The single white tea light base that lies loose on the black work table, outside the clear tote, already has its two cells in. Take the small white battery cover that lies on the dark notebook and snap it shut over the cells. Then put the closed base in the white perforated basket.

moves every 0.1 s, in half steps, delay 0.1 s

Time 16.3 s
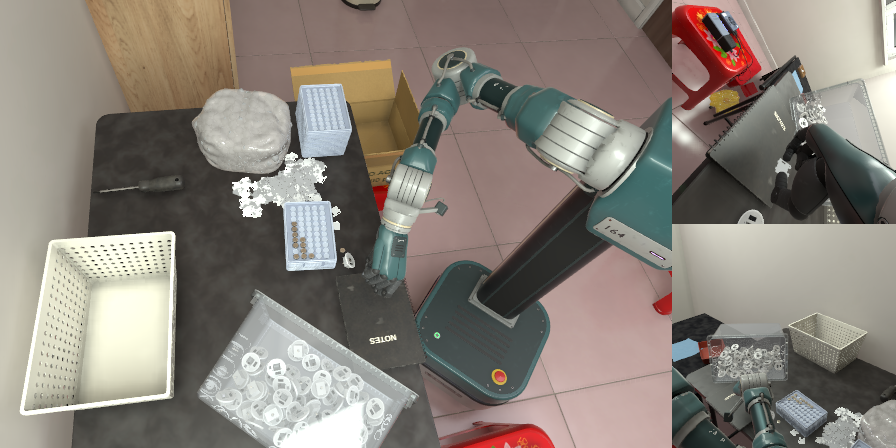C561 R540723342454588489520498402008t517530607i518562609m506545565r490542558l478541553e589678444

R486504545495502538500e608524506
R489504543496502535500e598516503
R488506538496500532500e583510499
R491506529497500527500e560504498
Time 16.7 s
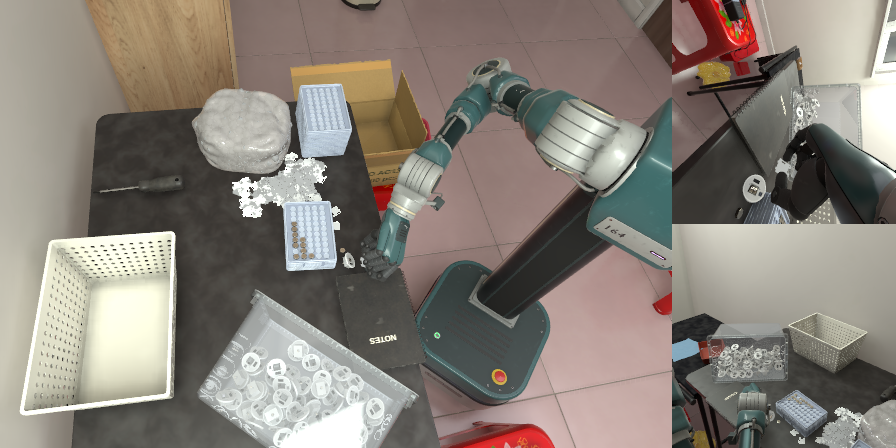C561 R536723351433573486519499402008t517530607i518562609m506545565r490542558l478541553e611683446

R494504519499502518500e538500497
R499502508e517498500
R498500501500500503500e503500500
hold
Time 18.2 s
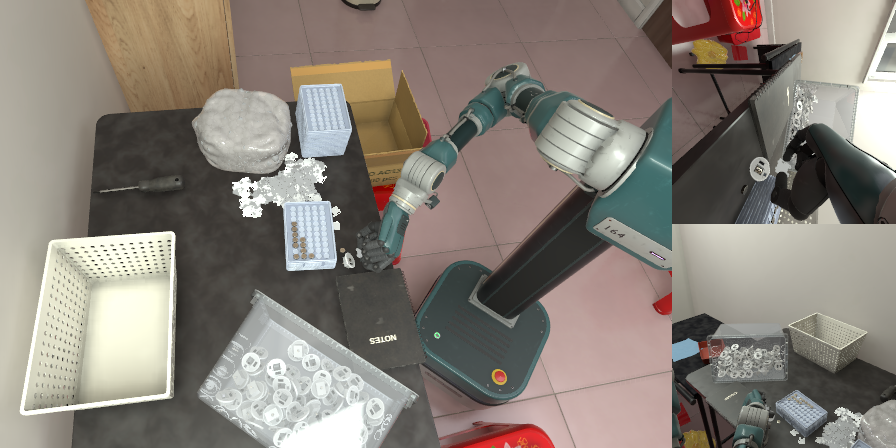C561 R534725355424563485519500402008t517530607i518562609m506545565r490542558l478541553e620684445

R497532500501496502500e492502499
R494526499e486498501
R493518497
R496510498
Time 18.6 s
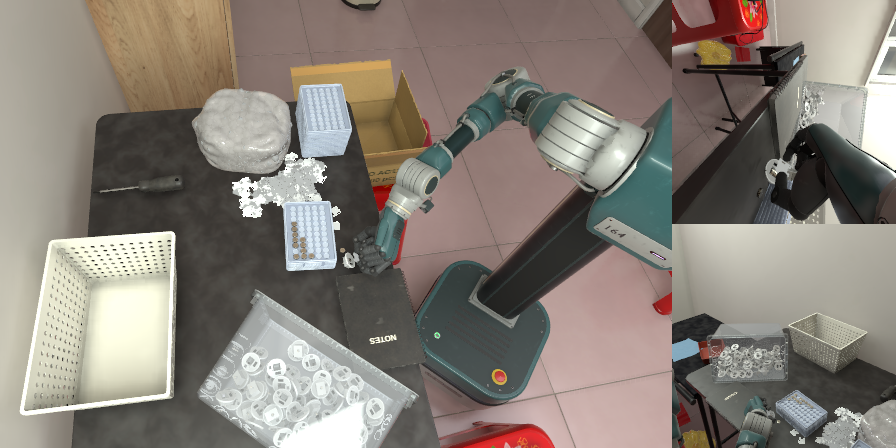C561 R533731356424563484521500402008t517530607i518562609m506545565r490542558l478541553e620686444

R499504498
hold
hold
R497502500
R494502499
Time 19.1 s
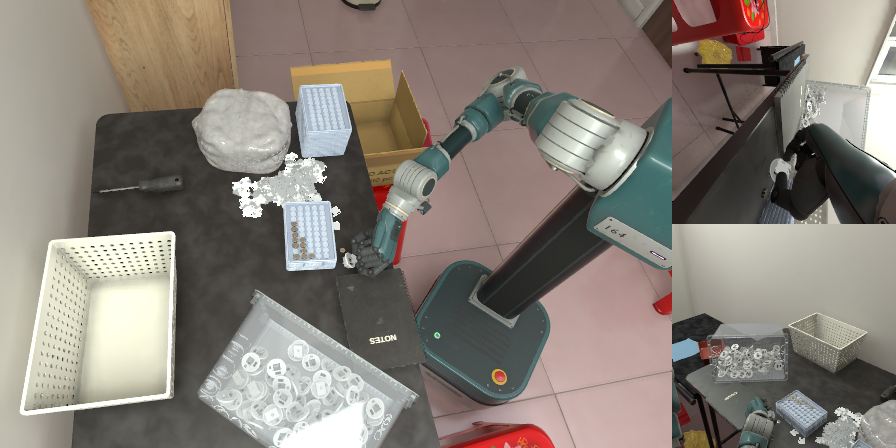C561 R532732356424562484521501402008t517530607i518562609m506545565r490542558l478541553e619686444

R495502496
R496502495
hold
R498500497
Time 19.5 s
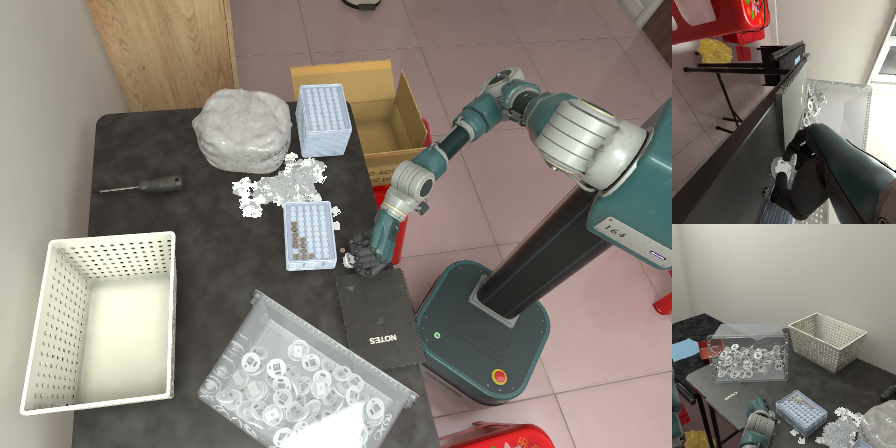C561 R531733356424563484521501402008t517530607i518562609m506545565r490542558l478541553e618686443

R499500496
hold
R500502497
R498502497
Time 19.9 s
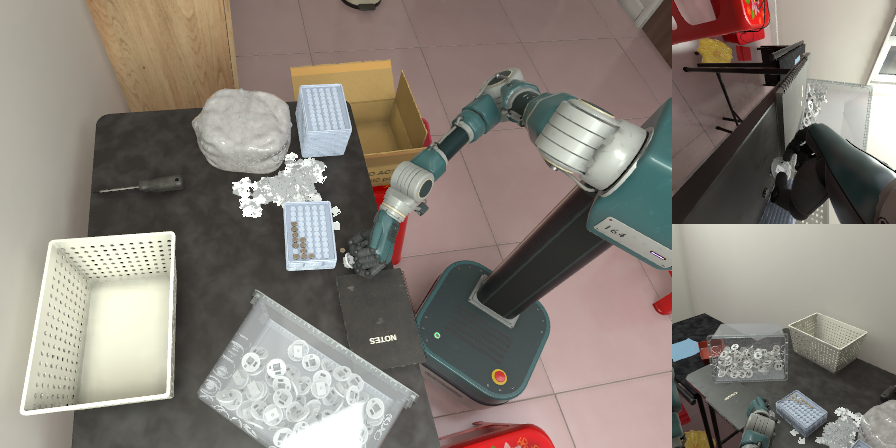C561 R531733355424563484521501402008t517530607i518562609m506545565r490542558l478541553e618687443

hold
hold
hold
Rt500502499r500501499
Rt500501499i500498499
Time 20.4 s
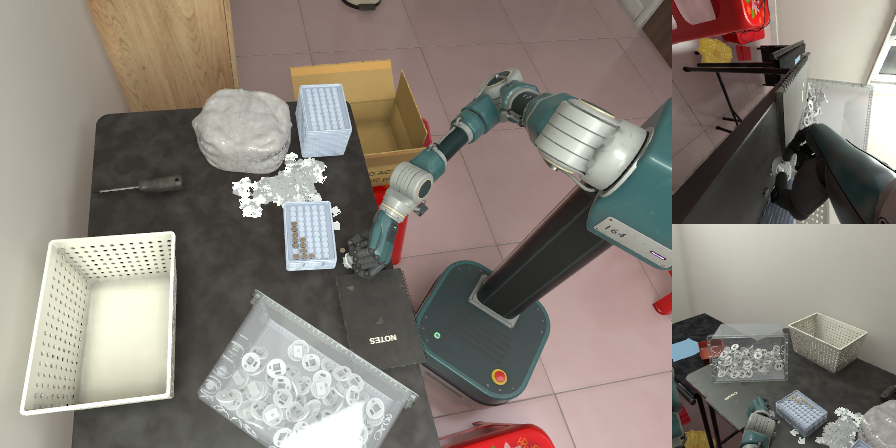C561 R530733355424563484521501402008t517530607i518562609m506545565r490542558l478541553e617687443

Rt500499500i500501500r500499500
Rr500499500
Rt500497500i500502500
Rt499495500i499506499m500499503r500500502l500500502
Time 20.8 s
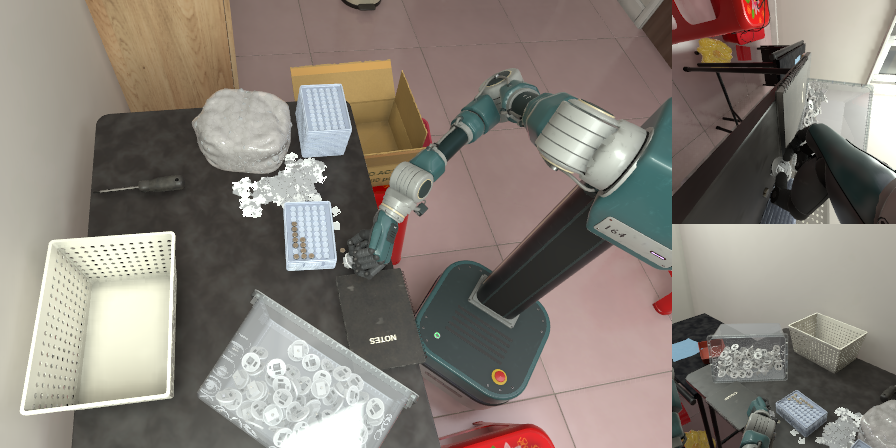C561 R530733355424563484521501402009t517530607i518563609m506545565r490541558l478541553e617687443

Rt500497500m500499504r500500504l500499503
Rm500500506r500499504l500499504
R502498499i500501500m500500506r500498503l500500503
R504494499r500499503l500500502
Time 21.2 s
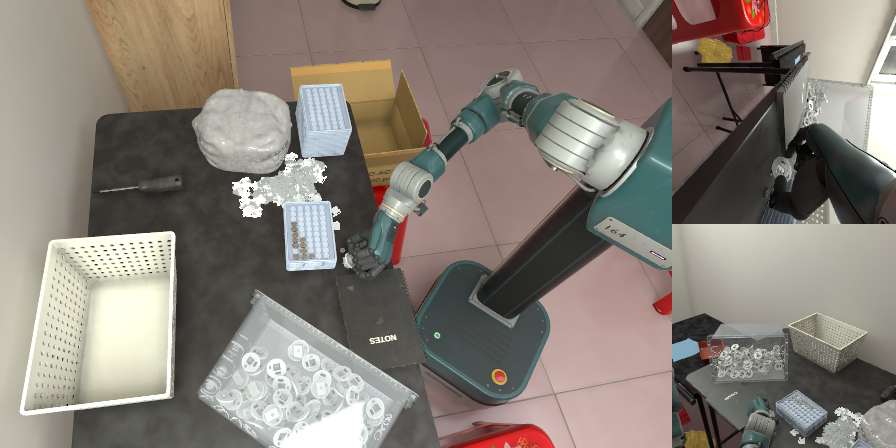C561 R530733355424563484521501402015t517526607i517568608m506544569r490541561l478540555e617687443

R510490500i500499500m500500503l501500502
R513480501r500500502
R512472499m500500501r500500502
R507468500l500499501e508498501
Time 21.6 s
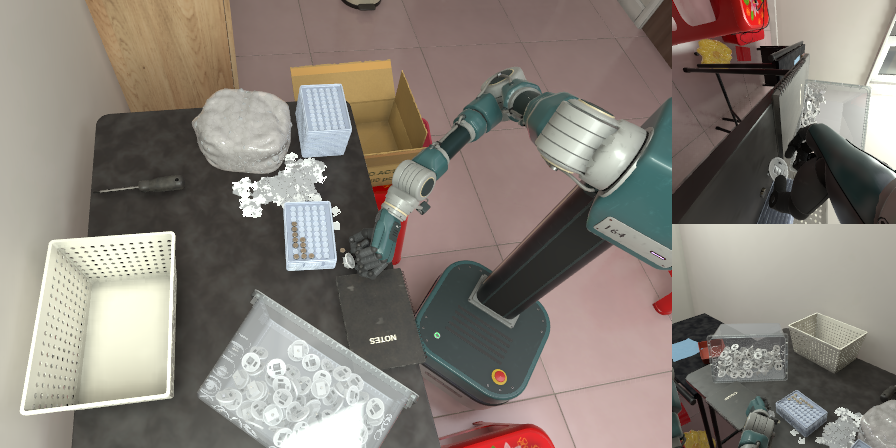C561 R532731356424563484521501402015t517526607i517568608m506544574r490540564l478540558e619686444

R504470499e510504497
R504478499r500501501
Rl501500501
hold
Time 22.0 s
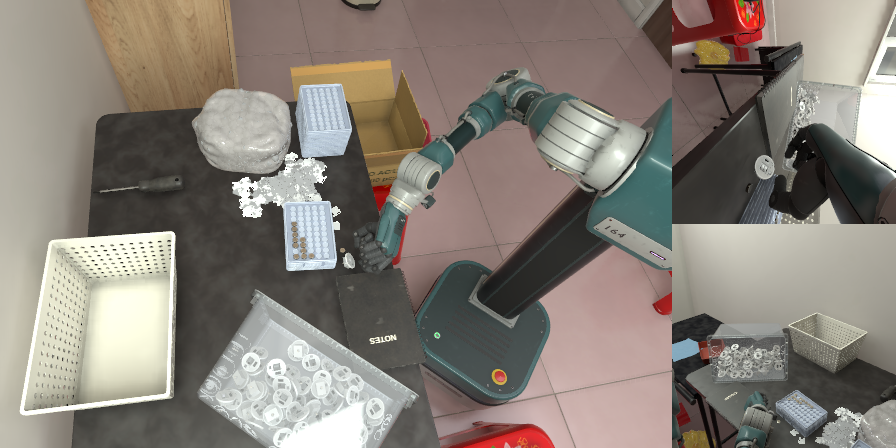C561 R533725356424562484521501402014t517526607i517568608m506544574r490540566l478539559e621686444

R499500498
hold
Ri500501501
Rt500492508i499511505m500501505r500500503
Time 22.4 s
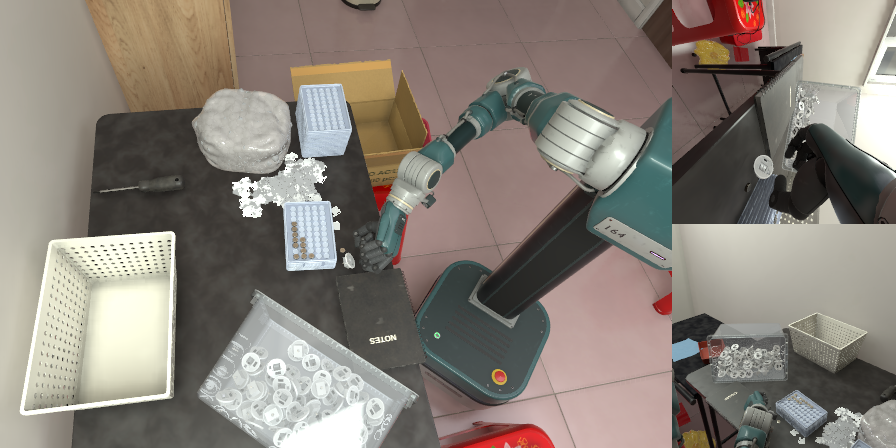C561 R533725356424563484521501402014t517526607i517568608m506544574r490540566l479539560e621686444

Rt500472515i500535508m498520531r499505523l501497509
Rt499452509i502547503m497558541r497535546l498513536
Rt497451496i504547495m498581527r497577539l493552543
Rt497463486i504530491m500565506r498585514l487583517
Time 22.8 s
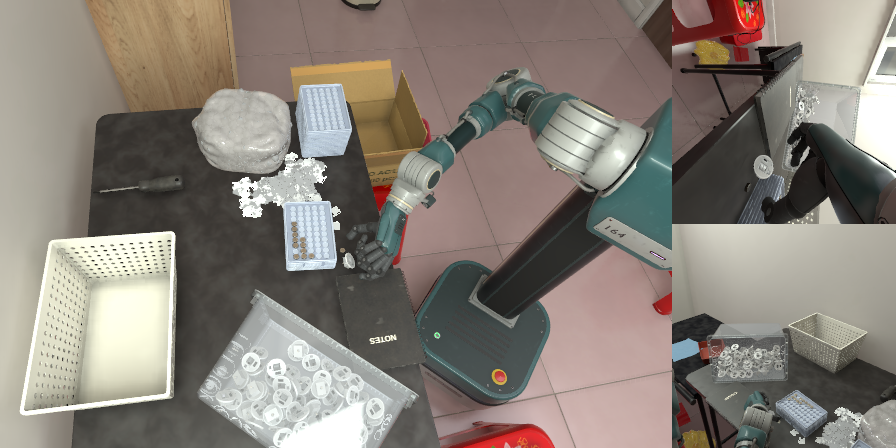C561 R533725356424563484521501402086t517491621i517607615m504576613r488555603l479541584e621686444

Rt496482487i503515493r501559493l492570493
Rt500494493m500513494r501523490l497536482
Rt501498497m500506497r500506496l502510490
R499500496500502497500l501506494
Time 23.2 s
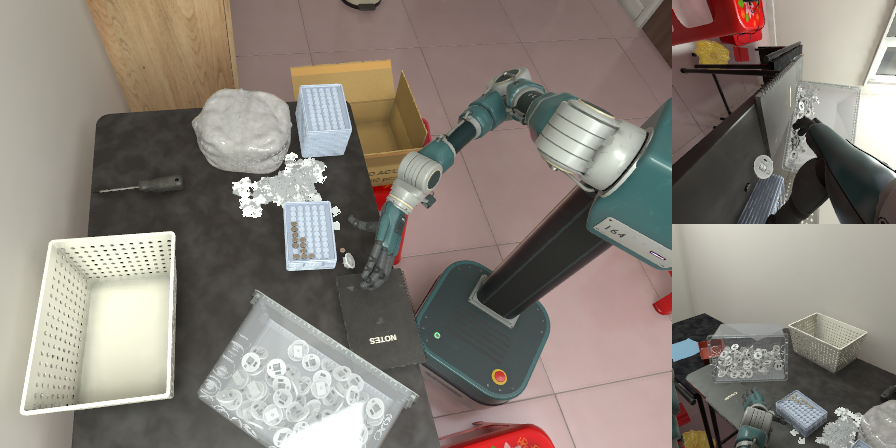C561 R533725356424563484521501402096t514464607i521629607m504628609r488629605l469620589e621686444

R495496489498510494500r500501499
R488492479496518491500
R482490471493526487500l500501499
R477490468492530486500
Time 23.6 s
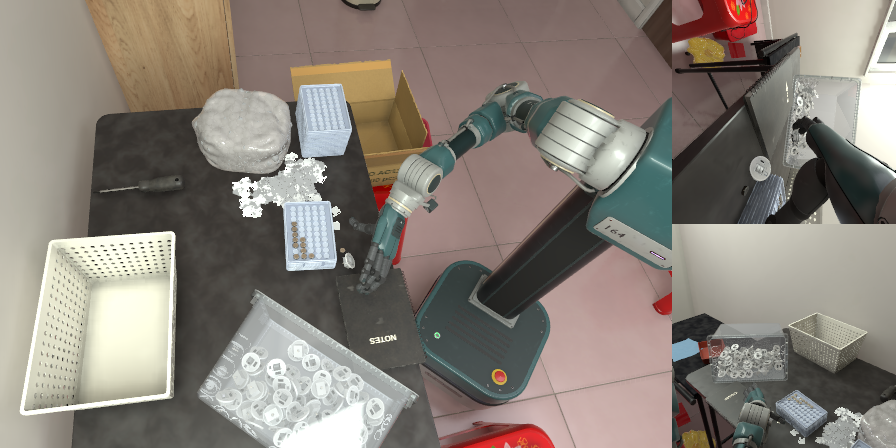C561 R531724354426566489513498401096t516464606i521629607m504630608r487631604l470624584e622692439

R475490466491534484500
R474492464493536483500
R474494464493536483500e475564414
R474500464493536483500e463548428
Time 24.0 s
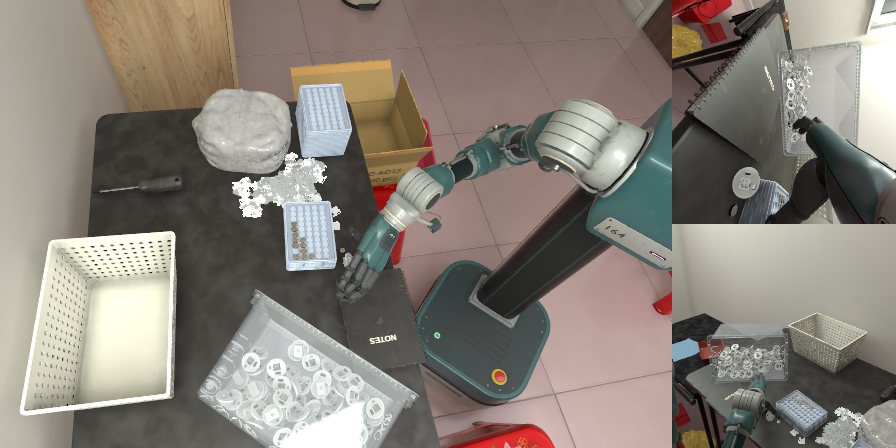C561 R526723348433574502488492401096t516464606i521630607m504630608r487631604l469625584e621708422

R473506466491536481500e458534442
R474508467491534484500e457528445
R475510469491532484500e463526443
R480510472492528486500e468520452
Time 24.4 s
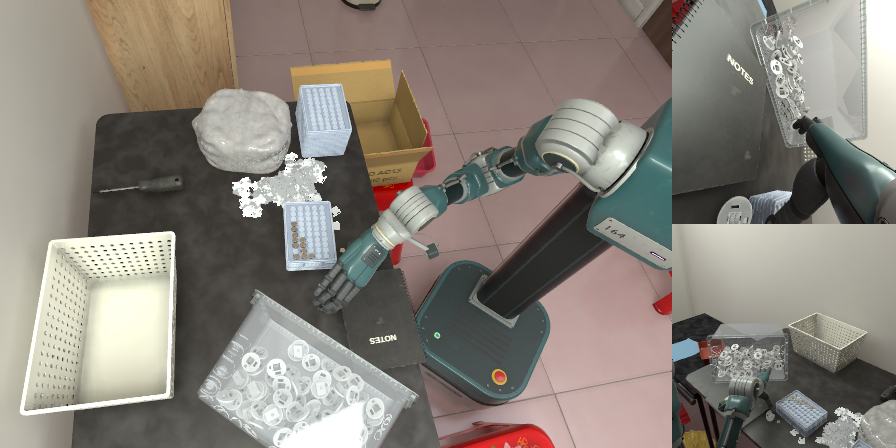C561 R521725342444582513463489408096t516464606i521630607m504630608r487631604l469625584e613716409

R485506479495522489500e472510468
R492502486498514494500e479504485
R498500494499506498500
hold
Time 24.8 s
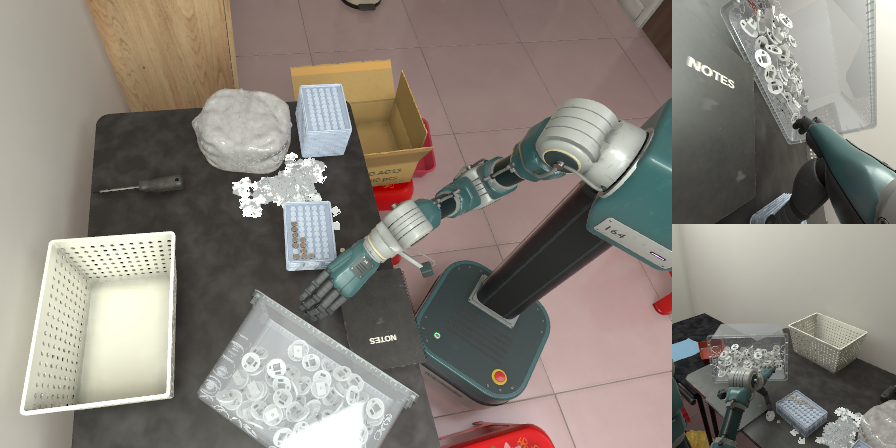C561 R518726338452586518450490414096t516464606i521630607m504630608r487631604l469625584e608719401

hold
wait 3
R501500502
hold
hold
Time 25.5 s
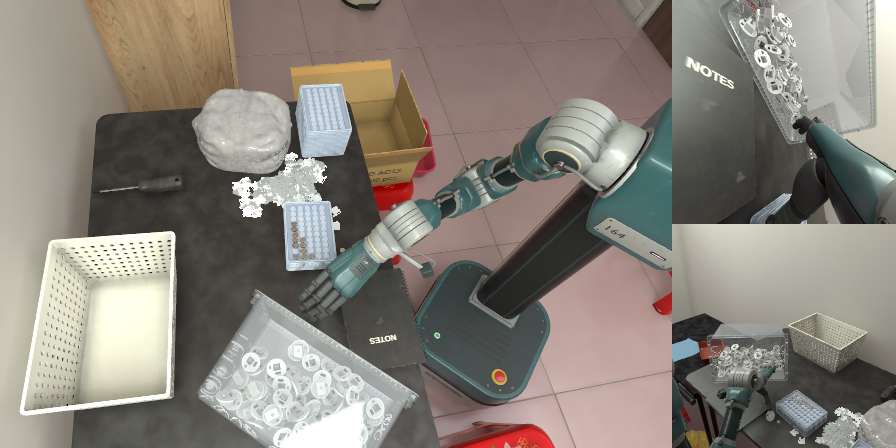C561 R518726338452586518450489414096t516464606i521630607m504630608r487631604l469625584e608719401

hold
R508506504
R514514505
R516518505e516496515
R514516502e509494519
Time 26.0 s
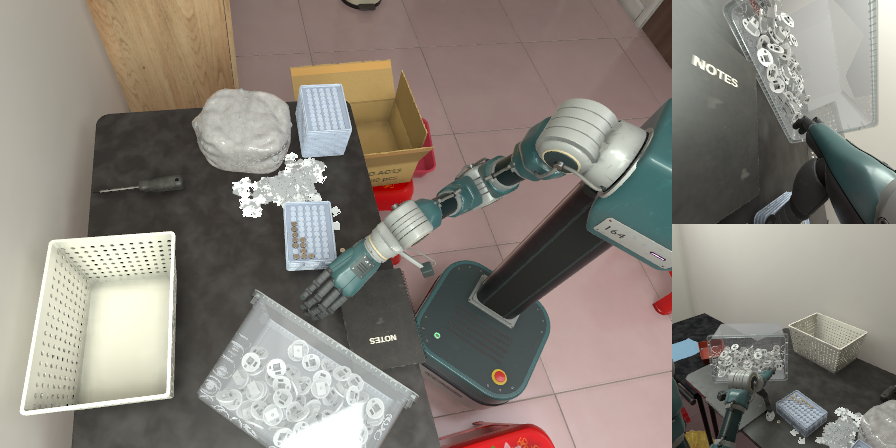C561 R519728339452586518450489414096t516464606i521630607m504630608r487631604l469625584e610719402

R504512499e501494514
R498508497
R493504497
R492500499
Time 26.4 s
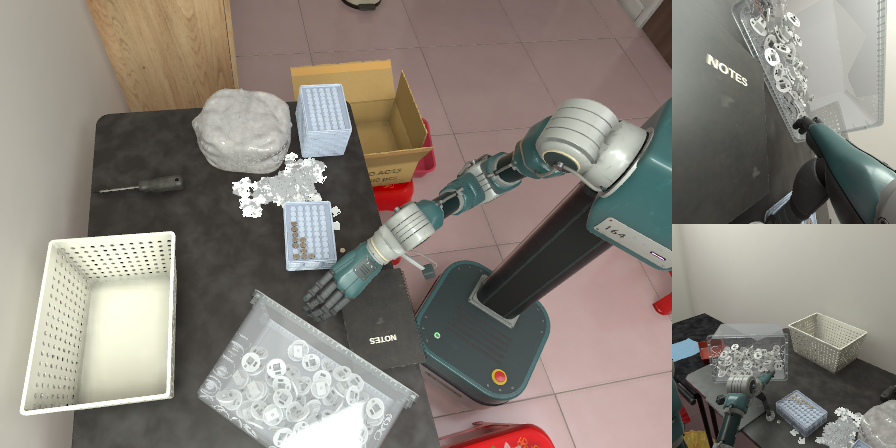C561 R520731339452586518450489414096t516464606i521630607m504630608r487631604l469625584e611718405

R492498499
R494500499
R499502498
R502504499
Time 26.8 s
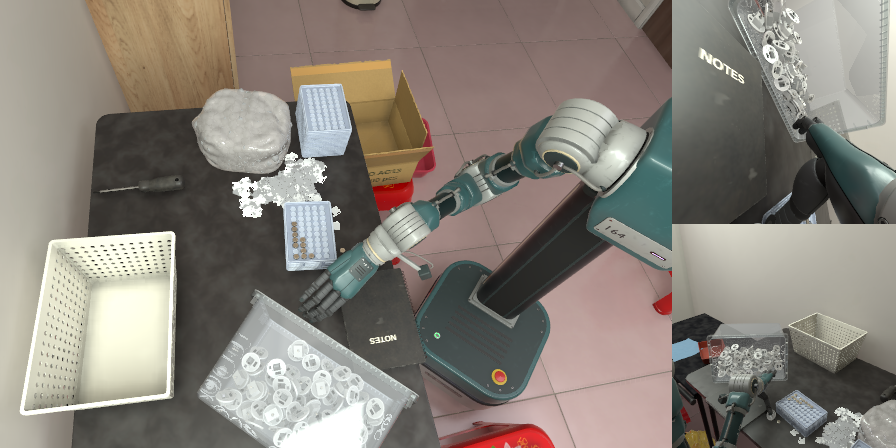C561 R518731339452586518450489414096t516464606i521630607m504630608r487631604l469625584e609718404

R502506499
R502508499
hold
hold
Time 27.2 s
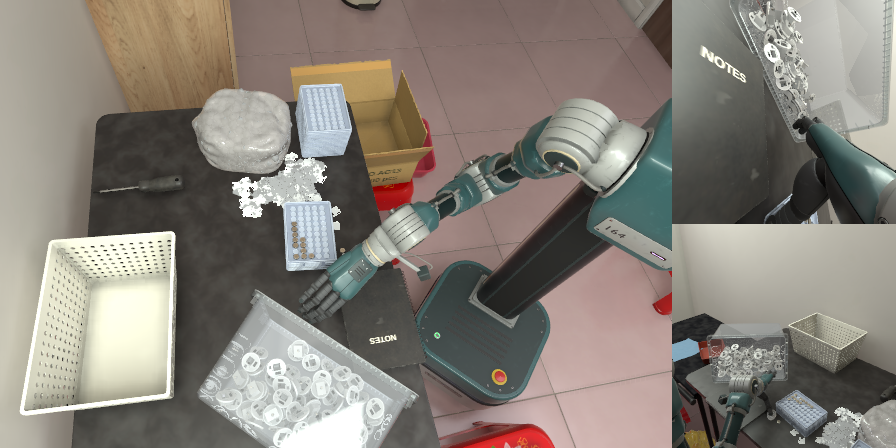C561 R518732339452586518450490414096t515463606i521630607m504630608r487631604l469625584e609718404

hold
R500506500
R500508500
R502512499
R500514497
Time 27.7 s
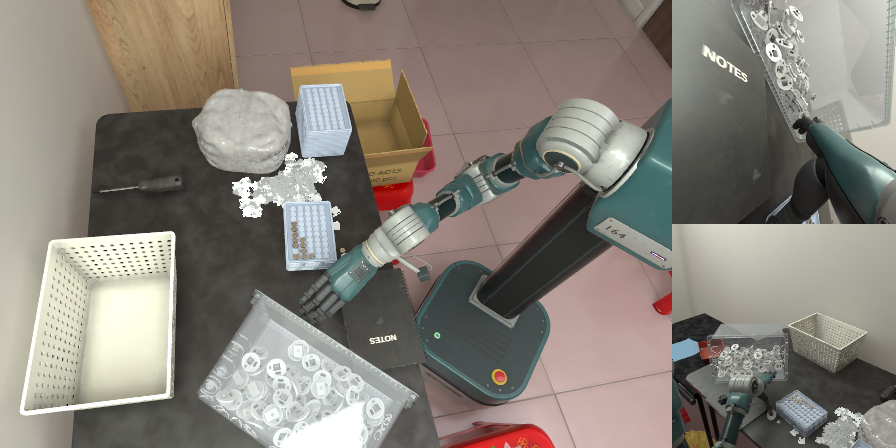C561 R518732339452586518450490414096t514463605i521630607m504630608r487631604l469625584e609718404

R500516497t503501501
R499516498t505501502
Rt507501502
Rt508501503
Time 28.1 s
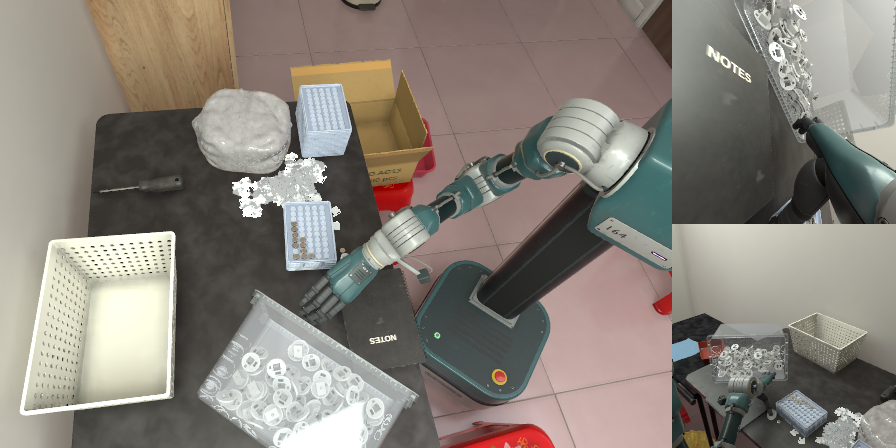C561 R519733338453586519449491414096t511463605i521630607m504630608r487631604l469625584e609719403

Rt509502503
Rt509502503
R499514498t510502503
R500512500t510502503
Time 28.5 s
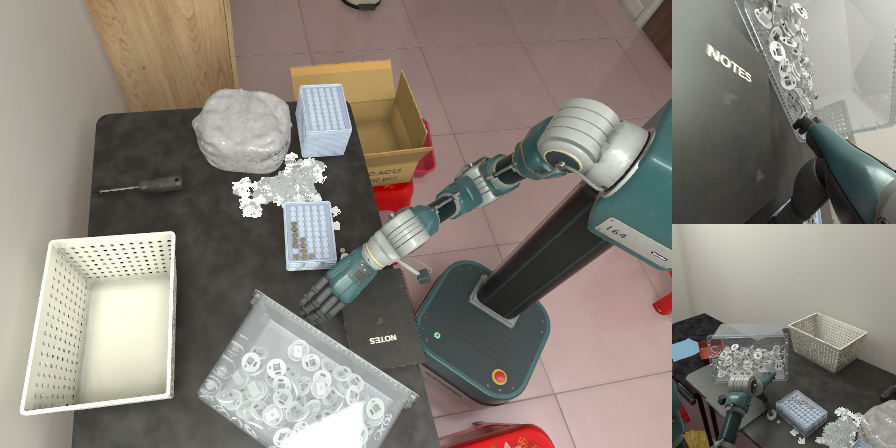C561 R519733338453586520449492414096t512463605i521630607m504630608r487631604l469625584e609719403

R502508503t511502503
R504502505t511503503
R506496505
R510480507t496500499
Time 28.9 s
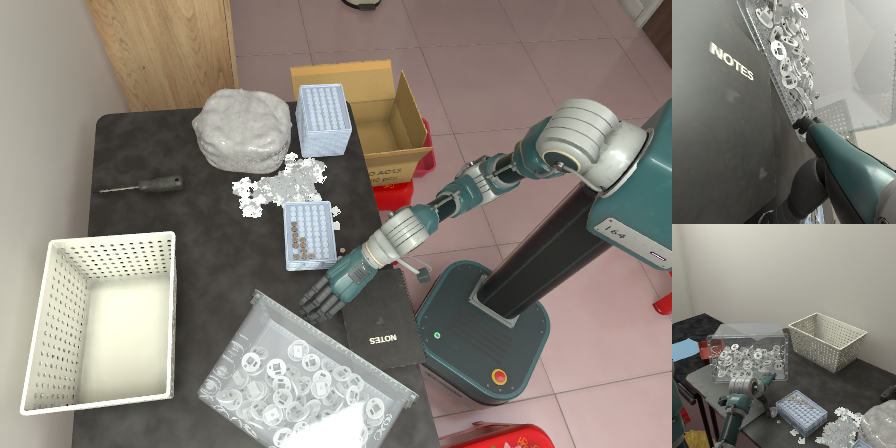C561 R519734339453586519449491414096t522465608i521630607m504630608r487631604l469625584e610718404

R513474508t493498498
R509474506
R504474502
R499474498
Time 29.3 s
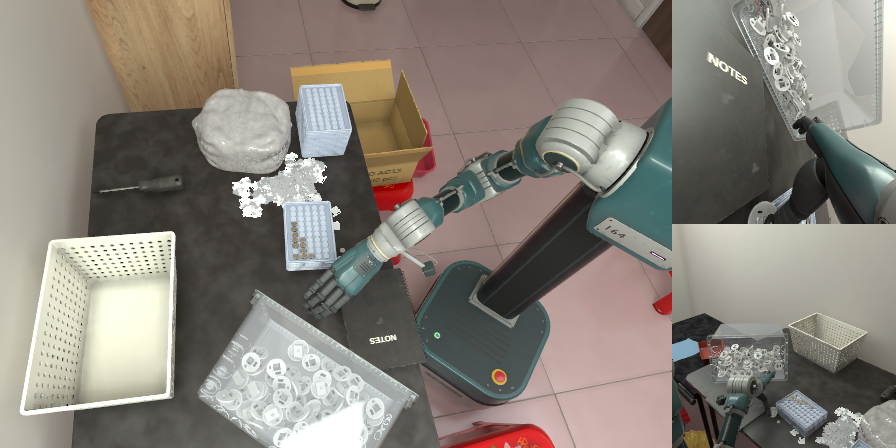C561 R521729340452586518450489414096t516464606i521630607m504630608r487631604l469625584e611718406

R493474493
R494482492
R496490495
hold
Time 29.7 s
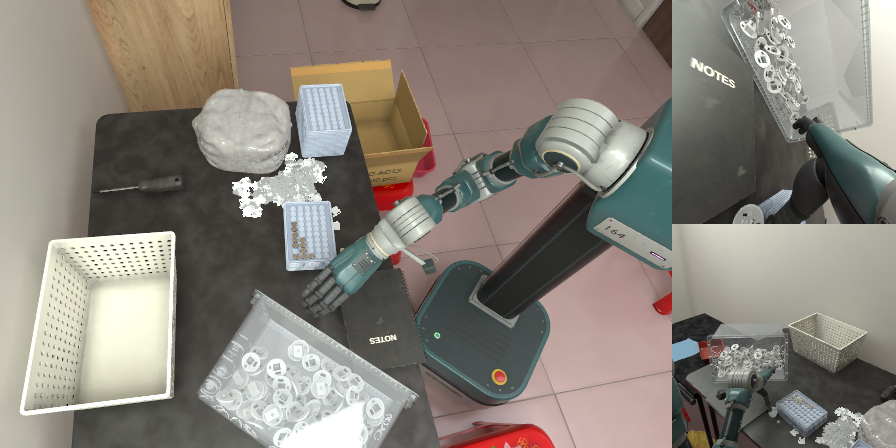C561 R519725339452586518450489414096t516464606i521630607m504630608r487631604l469625584e607718405

hold
hold
R507492500
R511484502
R516476501
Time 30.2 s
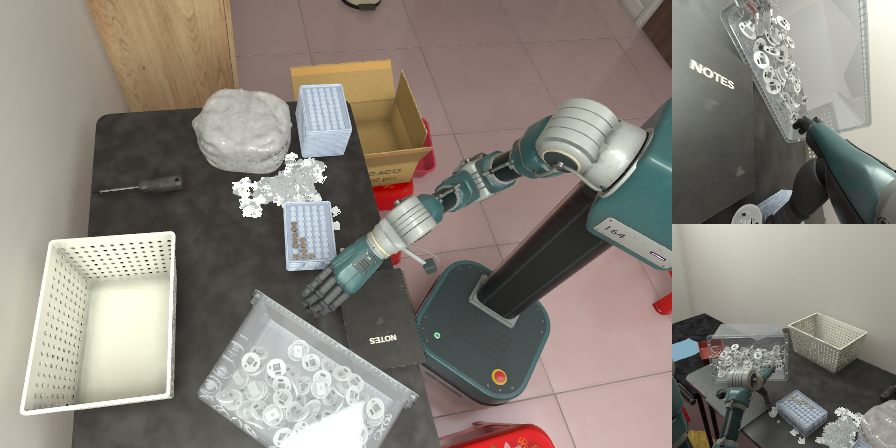C561 R520724339452586518450489414096t516464606i521630607m504630608r487631604l469625584e607718405

R517474503
R511480502
R506492501
hold
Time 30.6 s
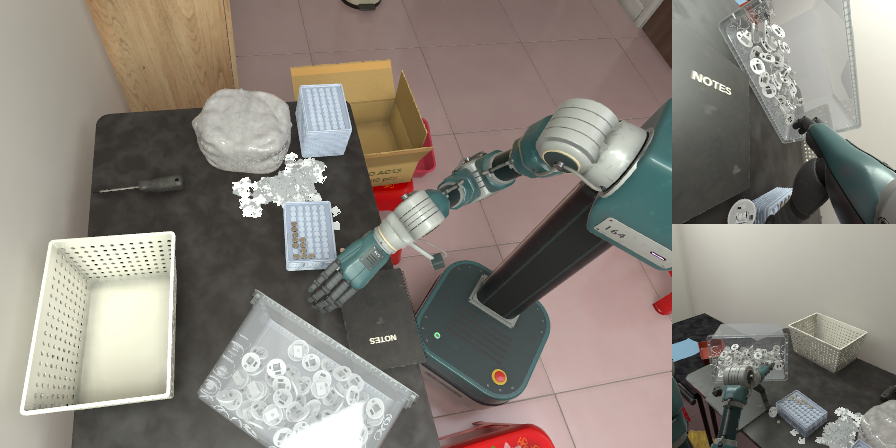C561 R522720340452586518450489414096t516464606i521630607m504630608r487631604l469625584e606717405

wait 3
Rt500502503i499497504m500493503r500499501
Rt500508509i497490510m500461507r499482508l500493508
Rt501516513i495485512m501428490r500435504l503462522
Rt500520513i495480513m502426467r502417477l508426508
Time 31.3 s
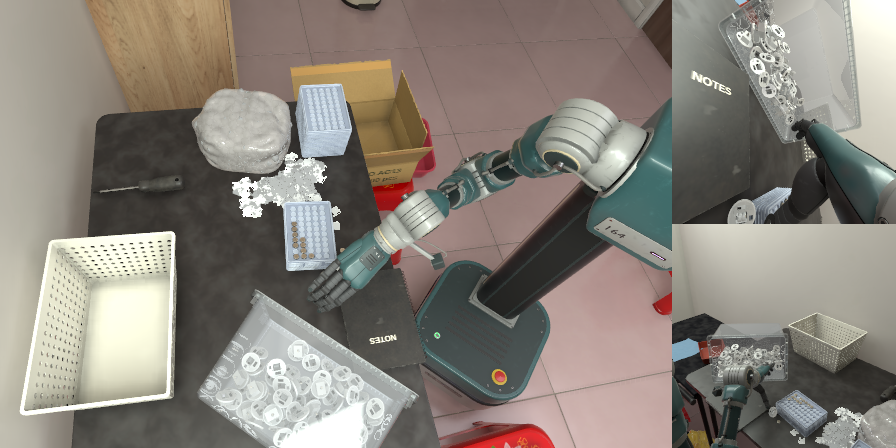C561 R522720340452586518450489414096t516468612i519624613m504607615r487620609l470621588e606718405

Rt501517509i497484509m502453460r503433454l509423473
Rm501482473l506452458
Rt499504502l502486468
Rl501499490
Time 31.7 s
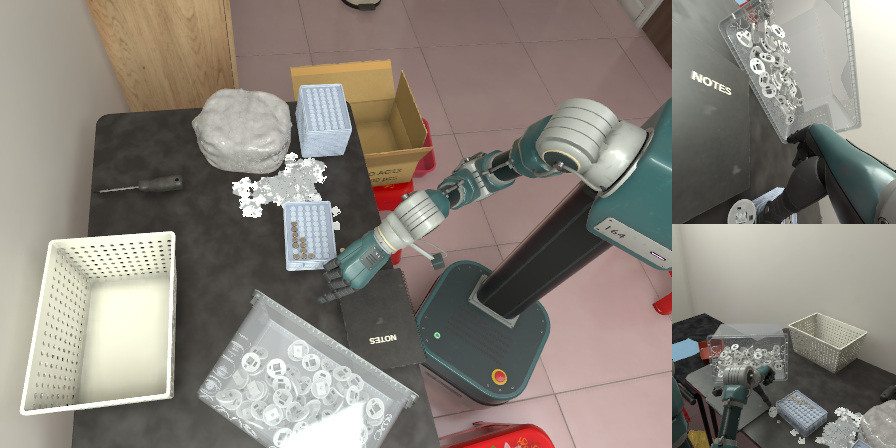C561 R522720340452586518450489414072t516487623i516605624m506544576r490541569l478538568e606718405

R503500500t499503501i500498501r500500498l501501494
R507500510502494503500t499509502i499493501
R512500521505490506500t500513502i500488501
R516500528504486509500t500512500i500487497l500500499
